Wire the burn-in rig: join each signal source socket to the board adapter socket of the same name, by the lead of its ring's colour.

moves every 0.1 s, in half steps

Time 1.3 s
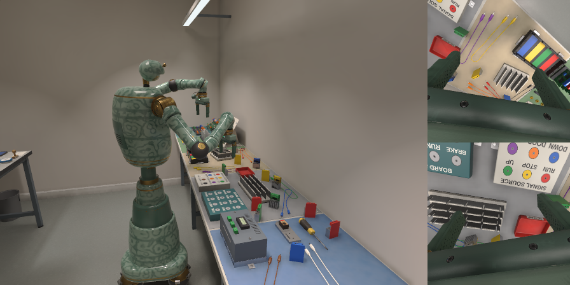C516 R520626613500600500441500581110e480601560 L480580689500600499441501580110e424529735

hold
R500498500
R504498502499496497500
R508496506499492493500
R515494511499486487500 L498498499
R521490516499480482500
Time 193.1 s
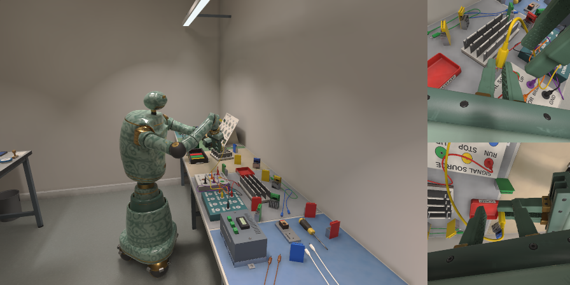C516 R505624639514593535433483572040e450607578 L511631646561545435426505433011e467628750

hold
hold
hold
R512502512504500500487
R528504526
R529506528502500501500
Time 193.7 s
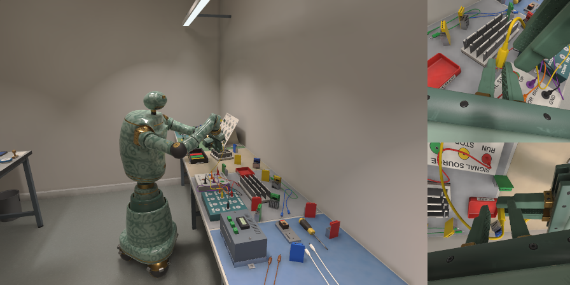C516 R508624642513592537433481572027e452608581 L511631645561545435426505433011e467628750

R521502522
R510500511
R503498503501500498473
hold
hold
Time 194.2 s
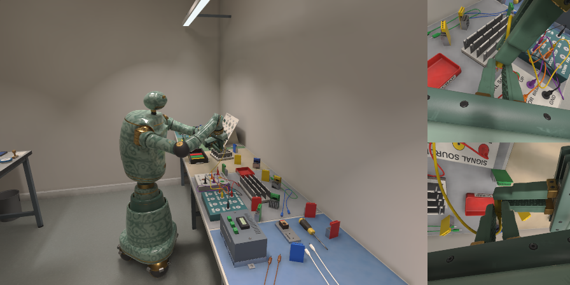C516 R511625645513592537433481572010e454608584 L511631645562545435426505433011e467628750

hold
L500498500500500500516
hold
hold
hold
L494496504
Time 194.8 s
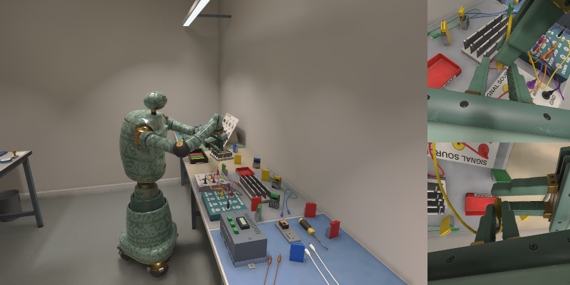C516 R511625645514592537433481572010e454608584 L511631646562545435426505433027e467628750

L478484521e496506518
R498504495497506501500 L462472544
R492532468490530502500 L456466568
R487564441481556503500 L460470585499498502500
R489588438478578499500 L474480602495492511500
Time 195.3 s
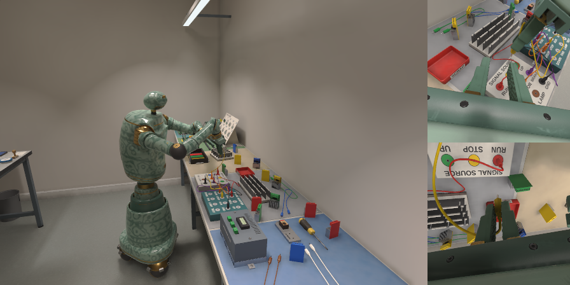C516 R510635636522595523458488590010e450609579 L501624662562545435427503432027e466627762

R494604451477588496500e477530479 L487490621491486525500
R497604472483572494500e488540497 L496498630485478537500
R499594488488548492500 L503504631482468549500
R500570496494524495500 L503506629479460556500
R498542499 L503504631478454558500
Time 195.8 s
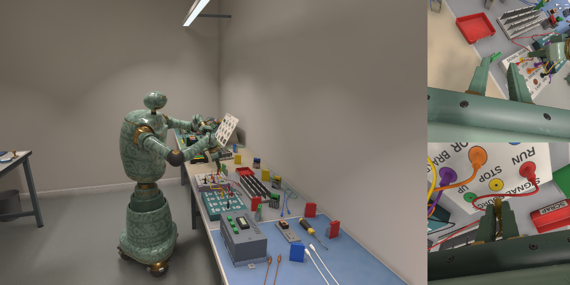C516 R510659630531595499505500600010e446618577 L501625696557559443454466418027e456622789

R497520501 L503504635479446561500
L503506635478442563500
L504506633479436561500
L502504632481430562500
L501504634483424558500
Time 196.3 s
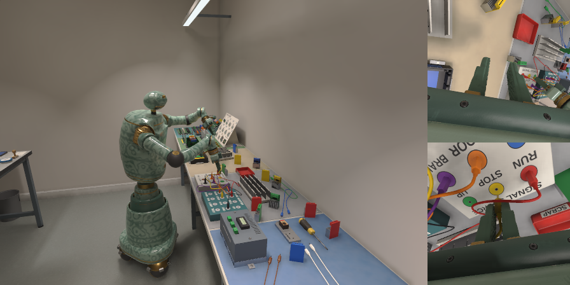C516 R510660631531595499504500600010e446620577 L501626732546579460530443423027e441611809

L501504634484420554500
L500504636488418552500
L498502635489416548500
L500502636494412543500
L501502634498414539500
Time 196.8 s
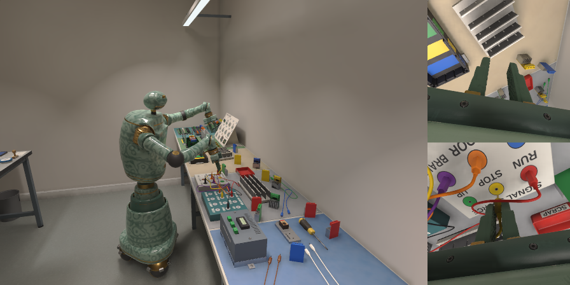C516 R510660631531595499504500600010e446620577 L501627768531593481592465480027e429602817

L501502634500414533500
L498502635503416528500
L498502635505420524500
L499500633506424520500
L501500630509432515500
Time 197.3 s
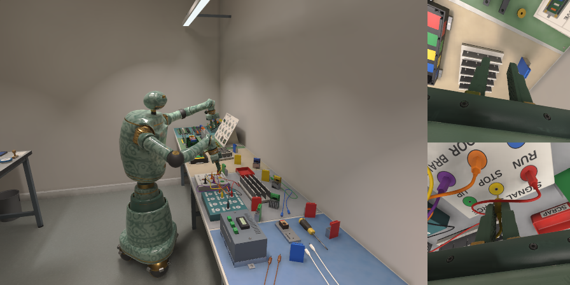C516 R510660631531595499504500600010e446620577 L501628803515599500587487548027e426598819

L500500623508440510500
L498500596508456506500
L499500565506472505500
L500498535505486502500
hold
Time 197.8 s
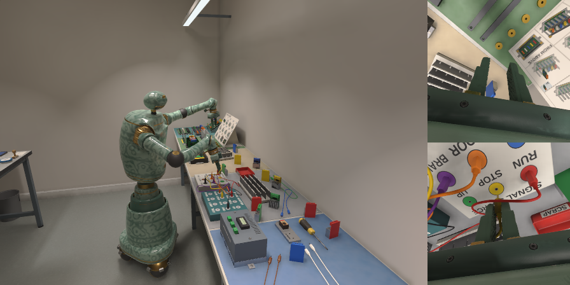C516 R510660631531595499504500600010e446620577 L501628822508599508570488570027e428597818

hold
hold
R498510499
R496518498
R496520498
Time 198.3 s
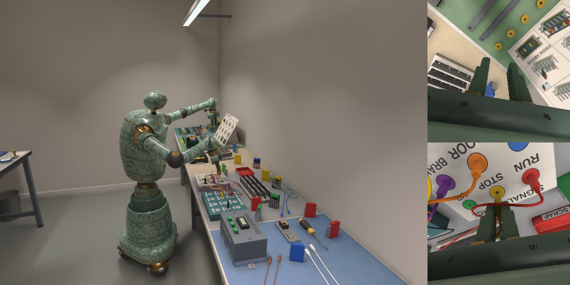C516 R509663630531595499504500600010e446621577 L501628822509599509570488570027e428597818

R498518499
hold
R498502499
R498502499
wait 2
R500506500
R500512500
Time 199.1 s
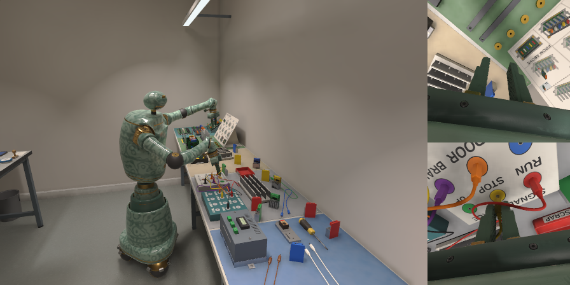C516 R509665630531595499504500600010e445622577 L501628822509599509570488570027e428597818

R500526500
R503536499501500503500
R503534499
hold
hold
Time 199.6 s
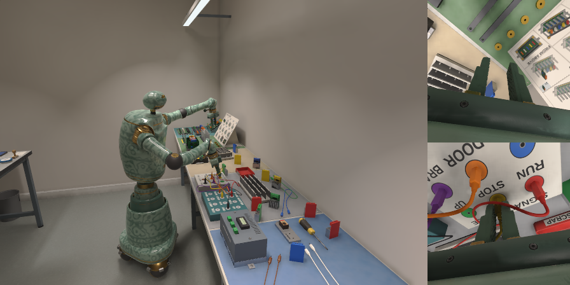C516 R509667630532595499504500600010e445624577 L501628822509599509570488570027e428597818

R498512499
R498500499500500500517
R498498499
hold
L497498501
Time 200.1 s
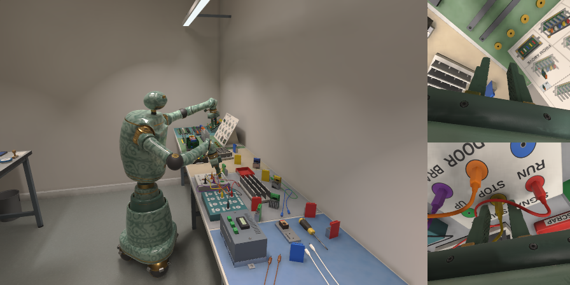C516 R509667630532595499504500600027e445623577 L501628822509599509570488570027e428597818

R498490499 L499504502
R498454499 L500522500
R496410500 L498540499500498500500
R493382501500498500500 L497544501
R487374505499496502500 L497538501
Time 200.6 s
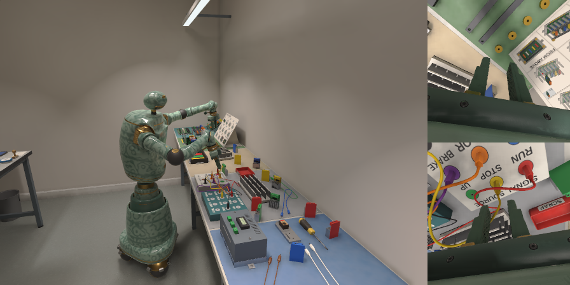C516 R508651630532595499504499600027e446614576 L501635822508599509569488571027e427599819

R455390521499492502500 L497520501
R421412539499488502500
R399428549500486500500 L498498499
R392438554499486502500
R389450557499486502500e505444509
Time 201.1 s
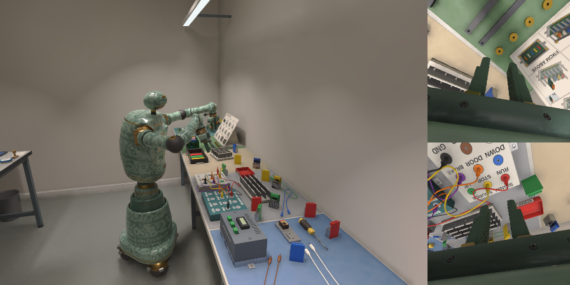C516 R488627641532595502493500600027e447595574 L501638822509599509569488571027e426600819

R393466557501488503500
R415492547501492503500
R438514536
R467516520
hold
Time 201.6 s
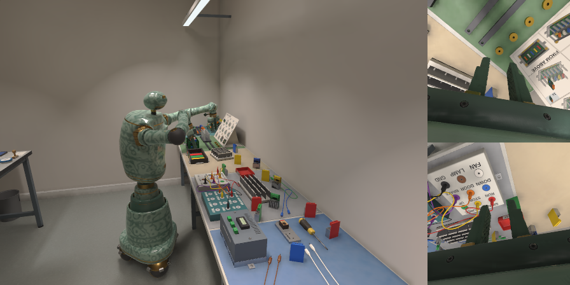C516 R469625652532595504487500599027e449587579 L501638822509599509569488571027e426600819

hold
R498500499
hold
hold
hold
R500500500
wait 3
R498500499 B501499499
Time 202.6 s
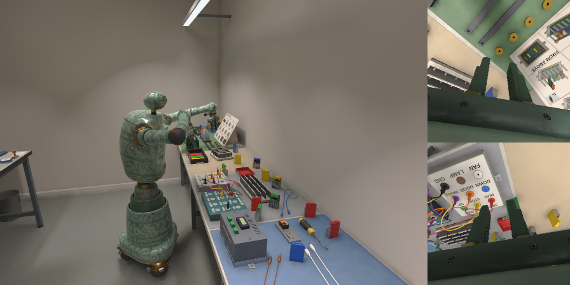C516 R468625652531595504487500599027e449588579 L501638822509599509569488571027e426600819

B503496497
B505493495
B507490493
B510487490
B512485488
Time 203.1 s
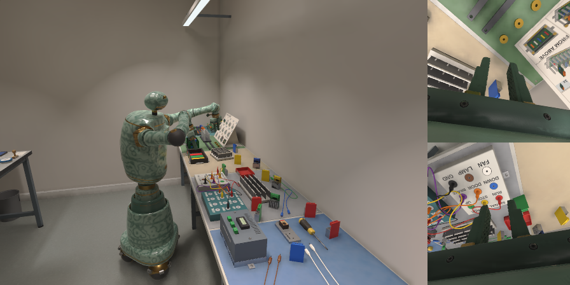C516 R471625644531595503490500599027e450588572 L508638813509599509571488569027e432600813

B513482487
B515480485
B517477483
B518475481
B520473480
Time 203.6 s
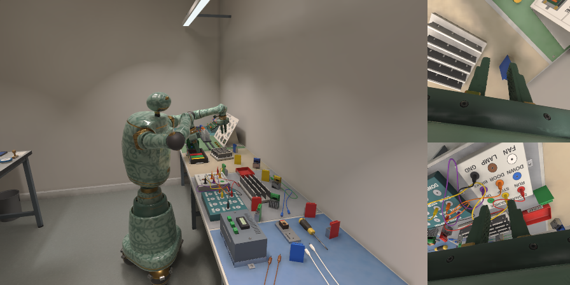C516 R476625625531595502496500600027e450588556 L524638791509599508576488564027e447600797

B521471479
B522470477
B523468476
B524467475
B525466475
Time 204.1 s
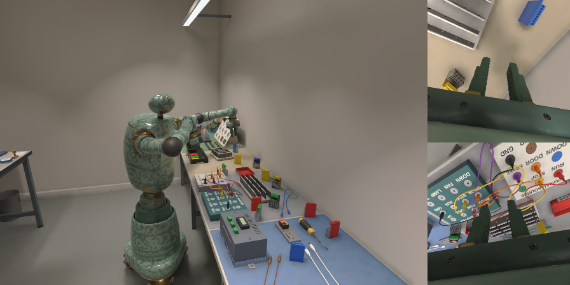C516 R481625597531595499505500600027e450588531 L544638759510599507581488557027e467600772

B526465473
B526464473
B526463473
B527463473
B527464473
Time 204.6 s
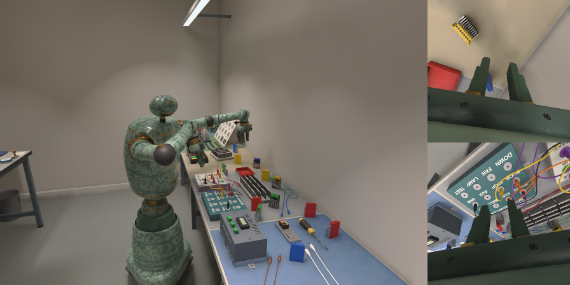C516 R484625565531595496515500599027e446588503 L563638719511599506586488549027e489600741

B526464473
B526464473
B525465474
B524467475
B524468476
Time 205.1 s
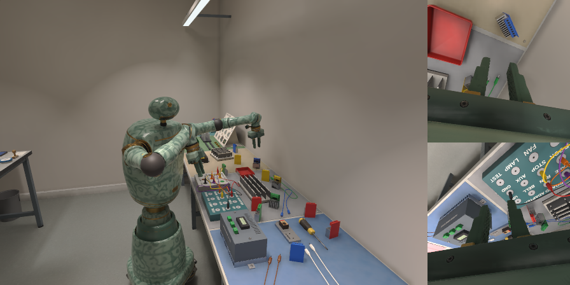C516 R484625534530595493525500597027e440588476 L578638680511599505591488540027e506600708

B523469477
B521471478
B520472479
B519474481
B517477483
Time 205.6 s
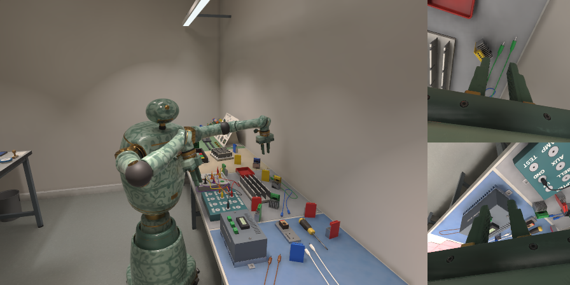C516 R482625510530595490533499595027e433588455 L587638647512599504594488533027e517600681

L499500502 B516479484
B514481486
B512484488
B510487490
B508490492
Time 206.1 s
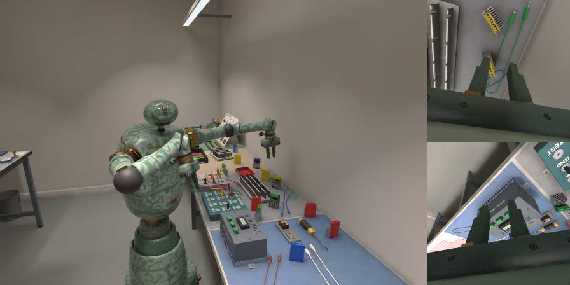C516 R480625495529595489537499593027e427588442 L591638628512599504595488528027e524600663

B505492494
B503495496
hold
hold
hold
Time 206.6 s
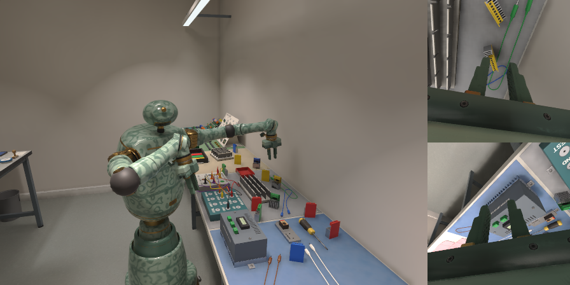C516 R479625493529595489538500593027e426588439 L592638624512599504595488527027e525600659

hold
hold
R501498492 L509498535
R504498486 L518502572
L523512594
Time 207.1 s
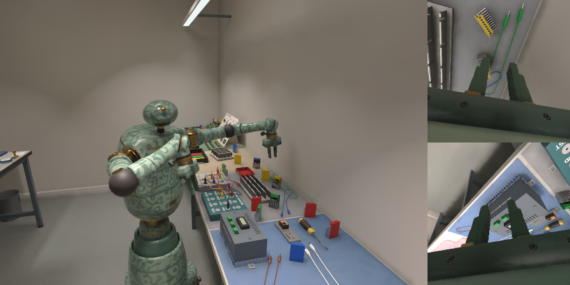C516 R479625491529595489538500593027e425588438 L594638634512599503595488527027e524600660

R501498498 L526528597
L524552588
L520574573500502500500
L515588555
L512592541
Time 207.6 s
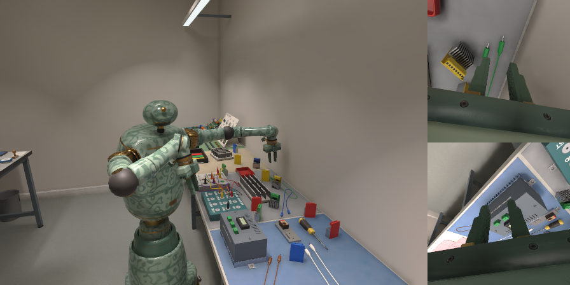C516 R480625491529595489538500593027e425588438 L600657654511599503596489526027e522604662

L508578526
L504558515
L501530507
hold
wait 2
L500500500
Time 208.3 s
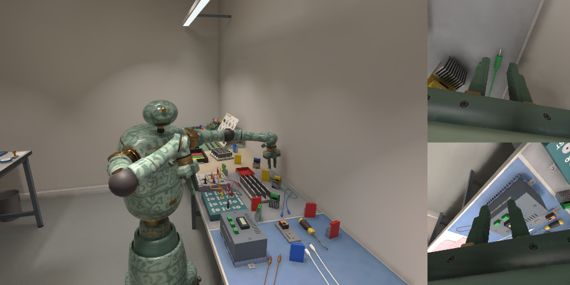C516 R480625491529595489538500593027e425588438 L601667657512599503596488526027e522608661

L506520496499498502496
L515554491499498508500
L517572492499498508500
L511564496
L502540501500500500500
